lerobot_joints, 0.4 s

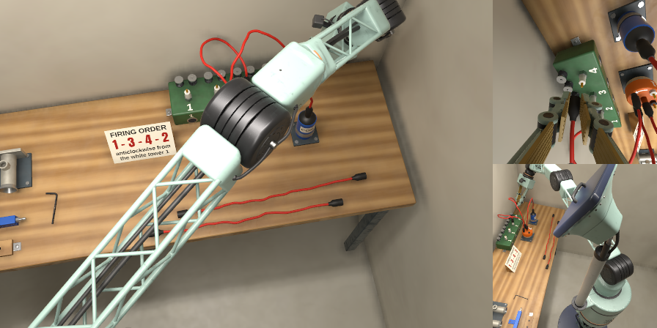R joints -9 72 41 30 79 61, 1021 327 218, -23 46 -86, -87 -49 -3, 19. Torso joints 258. Base. Camera 405 -205 1438, 24 29 -93, 77 -64 0
{"j1.pos": -9.2, "j2.pos": 71.6, "j3.pos": 41.0, "j4.pos": 29.8, "j5.pos": 79.2, "j6.pos": 60.5, "grip.pos": 11, "t1.pos": 258.2, "forward.pos": 0.0, "left.pos": 0.0, "turn_left.pos": 0.0}

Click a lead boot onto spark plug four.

{"j1.pos": -7.0, "j2.pos": 78.7, "j3.pos": 36.4, "j4.pos": 42.0, "j5.pos": 87.2, "j6.pos": 58.8, "grip.pos": 0, "t1.pos": 258.3, "forward.pos": 0.0, "left.pos": 0.0, "turn_left.pos": 0.0}
